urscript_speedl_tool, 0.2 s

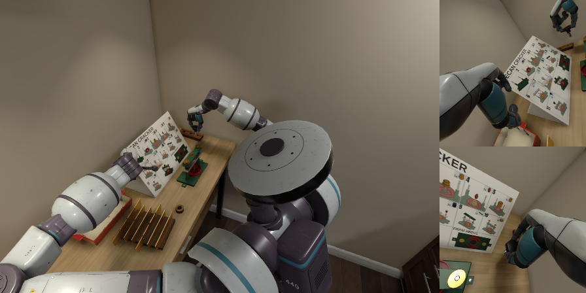R -101 809 1184, 0 100 2, -76 -1 65, 19, tips 21 32 153, 23 86 154, 9 56 78. L -356 778 778, -19 94 27, 32 32 -89, 23, tips 24 -28 133, 25 -89 136, 9 -54 93. Base. Camera 1011, 4 63 78, 100 -6 0

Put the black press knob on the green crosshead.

speedl(in_tool([0.168, -0.135, -0.096, -0.02, -0.02, -0.51]), a=5) # right
rq_move(246) # right
set_thumb([0.000, 0.000, 0.000]) # right
set_index([0.000, 0.000, 0.000]) # right
set_middle([0.000, 0.000, 0.000]) # right
speedl(in_tool([0.000, 0.000, 0.000, 0.00, 0.00, 0.00]), a=5) # left
rq_move(206) # left
set_thumb([0.000, 0.000, 0.000]) # left
set_index([0.000, 0.000, 0.000]) # left
set_middle([0.000, 0.000, 0.000]) # left
set_base([0.000, 0.000, 0.00])
